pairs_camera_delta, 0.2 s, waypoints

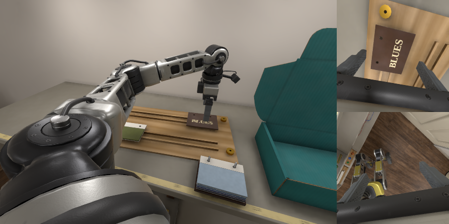R 350 185 -161, 0 83 56, 55 47 -70, 110. L 153 -9 570, 0 83 56, -21 54 -81, 110. Base. Head 57 34. Camera 392, 0 -83 -56

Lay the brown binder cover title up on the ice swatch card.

R: position x=+0 y=+0 z=+1 rotation rx=+0.0 ry=-0.2 rz=-0.1 | L: position x=+1 y=+18 z=+18 rotation rx=+0.5 ry=+0.1 rz=-0.1 | base forward=+0 left=+0 turn_left=+0.0 | head pan=-0.2 tilt=+0.0
